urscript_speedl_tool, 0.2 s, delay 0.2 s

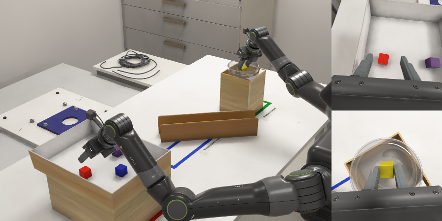R 342 884 2045, -21 88 43, 90 0 44, 30. L -268 861 1294, -54 73 42, 61 0 79, 59. Camera 1111, -1 48 88, 100 2 0

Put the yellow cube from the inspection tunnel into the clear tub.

speedl(in_tool([-0.018, -0.001, 0.086, -0.01, -0.01, 0.00]), a=5) # right
rq_move(204) # right
speedl(in_tool([0.000, 0.000, 0.000, 0.00, 0.00, 0.00]), a=5) # left
rq_move(117) # left
